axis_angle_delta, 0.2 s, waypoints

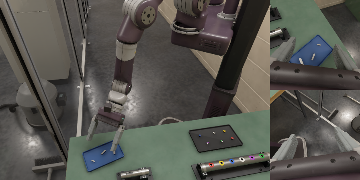R 402 -31 274, 9 67 -73, 100 -4 9, 94. L 184 636 92, -6 76 -65, 100 9 1, 94. Camera -131 930 693, 38 -66 -65, -86 -50 0

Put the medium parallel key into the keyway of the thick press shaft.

right position: 0.0 0.0 0.0; rotation: 0.67 -0.74 -0.03 0.1
left position: 0.2 -0.2 -0.7; gripper: 5.4
